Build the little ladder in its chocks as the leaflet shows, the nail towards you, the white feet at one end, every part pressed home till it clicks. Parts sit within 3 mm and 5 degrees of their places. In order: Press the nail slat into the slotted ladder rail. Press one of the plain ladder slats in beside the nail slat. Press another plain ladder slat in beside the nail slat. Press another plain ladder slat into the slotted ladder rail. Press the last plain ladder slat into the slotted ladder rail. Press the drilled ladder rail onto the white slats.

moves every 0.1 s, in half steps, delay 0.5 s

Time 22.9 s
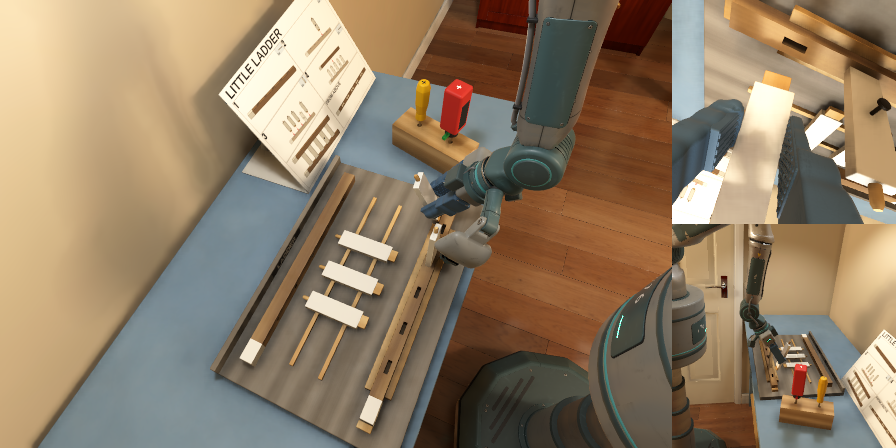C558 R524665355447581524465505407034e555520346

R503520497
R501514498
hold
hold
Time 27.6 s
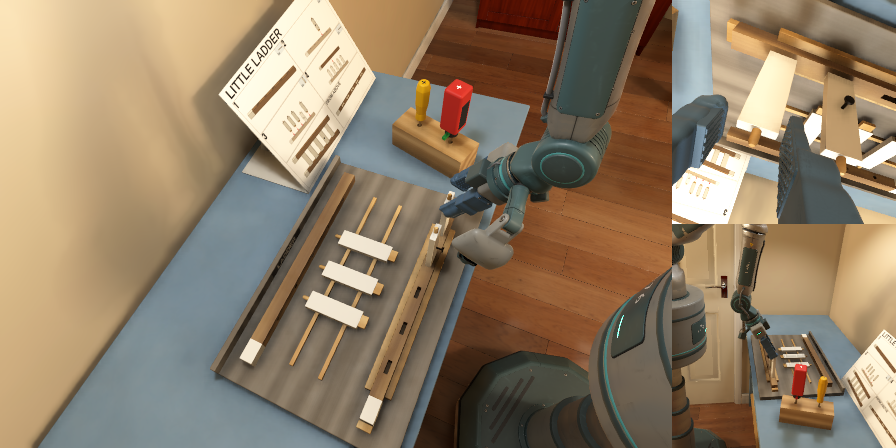C558 R530655351460589522461505408046e558503335

R443508490487498465500
R447514489484500467500
R455522489484502467500
R461532489484504467500
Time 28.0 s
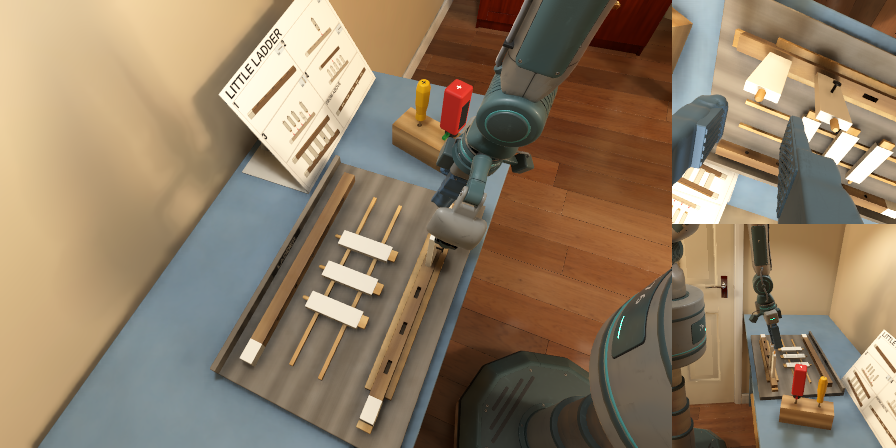C558 R524648350485598513465507407046e556495323

R467540491486506469500
R470546489486506469500
R472550490484506468500
R469554491484508468500
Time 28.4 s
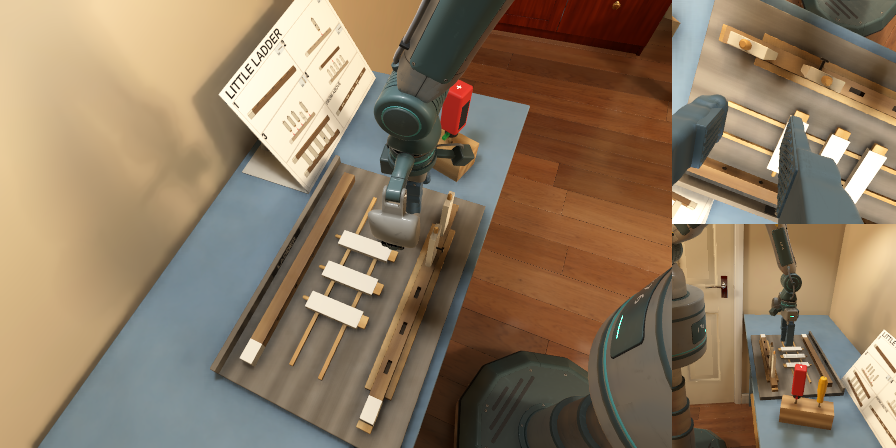C558 R512652348511599502467506406046e544506321

R467556491483508470500
R468556489483508472500
R472550490486506477500
R479540492490504485500
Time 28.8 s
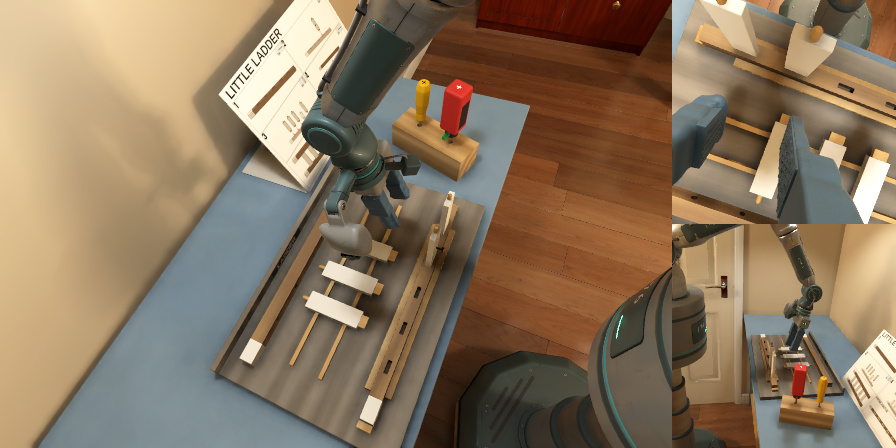C558 R504662346535593490464504407046e531527323

R487524494494504492500
hold
hold
hold
